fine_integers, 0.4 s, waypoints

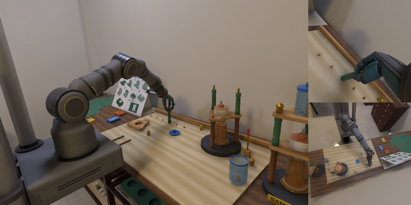R 666 181 100, 0 0 -100, 100 3 0, 10, tips 12 27 104, 18 47 105, 3 52 105. Base. Camera -94 -618 492, 60 74 -30, 76 -65 -8
66567,18062,10045,21877,22529,-40,967,1246,2716,10416,1795,4676,10514,279,5212,10533,0,0,0

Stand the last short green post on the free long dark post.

66115,16067,14305,22387,22018,-66,0,1379,3697,10123,1706,4118,10318,343,4717,10335,5,9,1
